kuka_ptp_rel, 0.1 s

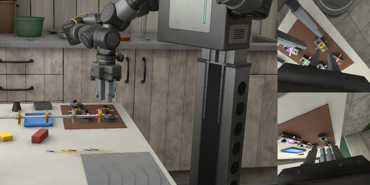R joints 59 36 -79 118 -42 -38 90, 506 -56 62, 45 56 -69, -78 62 0, 45. L joints 108 -13 -140 79 -38 26 -171, 545 -7 62, 0 0 -100, -2 100 0, 28. Torso joints 679. Base. Camera 1544 1212 443, -67 -71 -22, -73 68 4

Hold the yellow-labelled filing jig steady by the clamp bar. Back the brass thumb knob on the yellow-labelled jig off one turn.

R: PTP_REL {A1 -1.08, A2 -0.51, A3 -0.32, A4 -1.71, A5 1.84, A6 0.23, A7 -2.31}
L: PTP_REL {A1 -0.86, A2 -0.25, A3 -0.36, A4 -0.60, A5 0.16, A6 -0.32, A7 -0.13}
